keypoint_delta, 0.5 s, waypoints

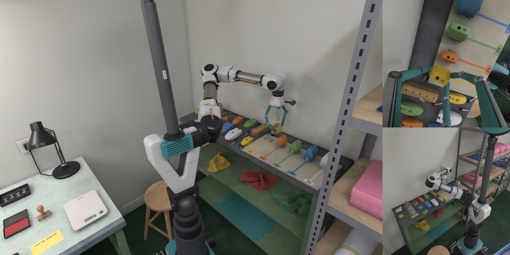R 417 714 1186, 1 100 1, -89 1 -46, 41, tips 0 -52 200, 12 9 200, -12 9 200. Base. Camera 813, -4 49 87, 100 9 0

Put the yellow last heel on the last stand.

R471516518480500501516500499t500522498i489485494m510487495 B500500500
